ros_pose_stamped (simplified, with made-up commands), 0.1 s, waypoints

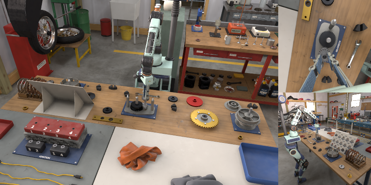R 500 -8 155, -1 0 -100, -87 -49 1, 25. Base. Camera 1812 138 1111, -81 -12 -58, -17 99 3
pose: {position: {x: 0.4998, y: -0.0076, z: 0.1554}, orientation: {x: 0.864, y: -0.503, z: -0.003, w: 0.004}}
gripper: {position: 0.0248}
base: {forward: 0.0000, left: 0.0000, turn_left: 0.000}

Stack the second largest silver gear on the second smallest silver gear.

pose: {position: {x: 0.5000, y: -0.0076, z: 0.1249}, orientation: {x: 0.864, y: -0.504, z: -0.001, w: 0.000}}
gripper: {position: 0.0014}
